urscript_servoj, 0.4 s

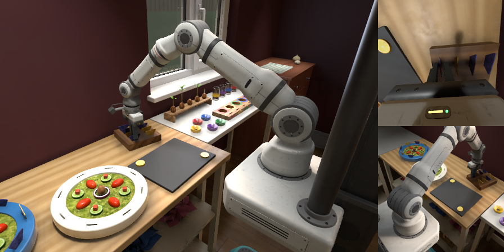R joints -9 56 78 0 47 -70, 696 97 857, -1 0 -100, 98 -20 -1, 14. Torso joints 545. Base. Camera -101 689 1406, 56 -69 -45, -77 -64 3
servoj([-0.1500, 0.9708, 1.3635, 0.0070, 0.8158, -1.2224])
rq_move(223)
set_torso([0.545])
set_base([0.000, 0.000, 0.0000])

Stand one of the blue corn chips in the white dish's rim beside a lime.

servoj([-0.1502, 0.9732, 1.3645, 0.0067, 0.8119, -1.2221])
rq_move(241)
set_base([0.000, 0.000, -0.0002])
